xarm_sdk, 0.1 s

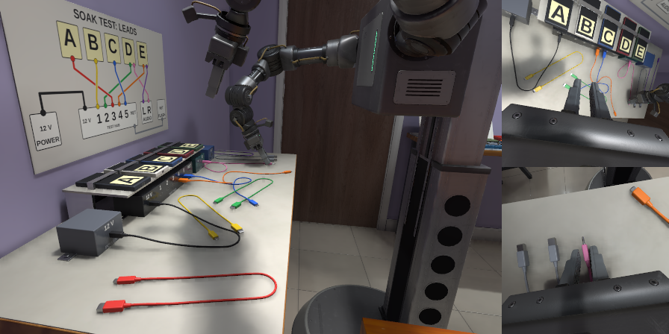R 424 -235 16, -50 -5 -86, -10 100 0, 18. L 505 235 304, 39 -28 -88, 0 -95 31, 16. Base. Camera 314 873 321, 15 -95 -29, -99 -16 2
right.set_servo_cartesian([423.6, -234.6, 16.5, 179.8, -30.4, -174.3])
right.set_gripper_position(137)
left.set_servo_cartesian([504.7, 235.2, 303.9, 160.6, -21.8, 7.5])
left.set_gripper_position(122)
base.move(0.0, 0.0, 0.0)

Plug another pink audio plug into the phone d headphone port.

right.set_servo_cartesian([423.7, -234.5, 16.8, 179.8, -30.4, -174.2])
right.set_gripper_position(0)
left.set_servo_cartesian([504.7, 235.4, 303.9, 160.6, -21.8, 7.5])
base.move(0.1, 0.0, 0.0)
